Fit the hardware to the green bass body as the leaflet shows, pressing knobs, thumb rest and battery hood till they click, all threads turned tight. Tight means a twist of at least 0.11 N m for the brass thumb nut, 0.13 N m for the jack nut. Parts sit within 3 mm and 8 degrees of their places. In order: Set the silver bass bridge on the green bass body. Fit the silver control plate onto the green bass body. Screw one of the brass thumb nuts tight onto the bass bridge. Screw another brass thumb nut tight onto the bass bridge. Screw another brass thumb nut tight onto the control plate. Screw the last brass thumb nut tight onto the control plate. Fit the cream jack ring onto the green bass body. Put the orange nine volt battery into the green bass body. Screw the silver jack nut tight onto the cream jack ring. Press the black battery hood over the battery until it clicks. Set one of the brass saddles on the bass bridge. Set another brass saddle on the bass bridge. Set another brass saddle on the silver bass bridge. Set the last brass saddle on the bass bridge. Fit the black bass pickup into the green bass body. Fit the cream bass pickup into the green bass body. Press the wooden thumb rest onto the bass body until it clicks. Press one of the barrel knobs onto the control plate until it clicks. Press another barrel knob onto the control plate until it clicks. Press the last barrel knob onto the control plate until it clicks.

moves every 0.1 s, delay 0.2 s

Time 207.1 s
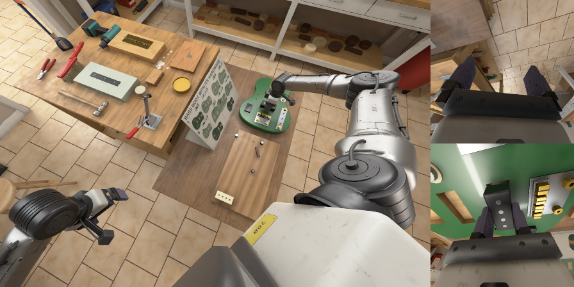C569 R577686384500600500460500408037e615591330 L411627247500600500425500434094e382592172

hold
hold
hold
R500500500
R499502500
R499504500
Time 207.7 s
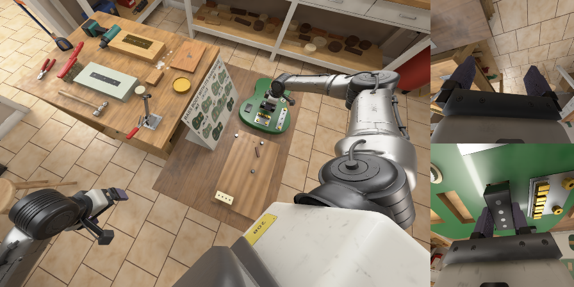C569 R577686384500600500460500408037e614591330 L412627247500600500425500434094e382592172

R499505500
R500505500
R500505500
R500505500499500500500
R500504500
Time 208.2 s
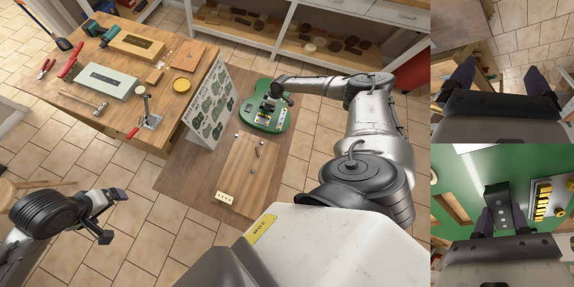C569 R577688384500600500460500408037e614592330 L411627247500600500425500434094e382592172

R500504500
R500505500
R500505500
R500504500
R500504500
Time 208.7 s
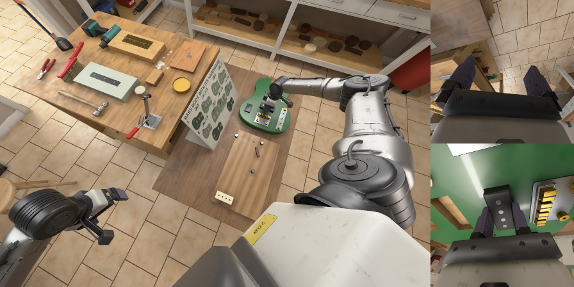C569 R577691384500600500460500408037e612594330 L412627247500600500425500434094e382592172

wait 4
R500501499500500500510
R500501499500500500508
hold
hold
hold
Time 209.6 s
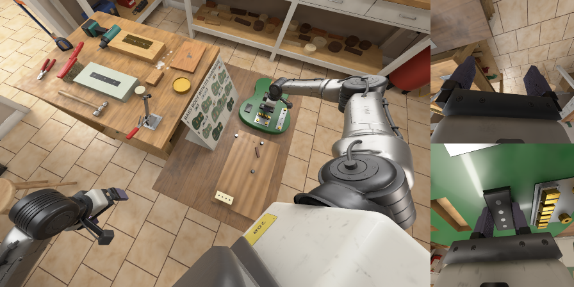C569 R577692384500600500460500408037e612595330 L412627247500600500425500434094e382592172

hold
hold
hold
R499490500
R498480497
R492475484
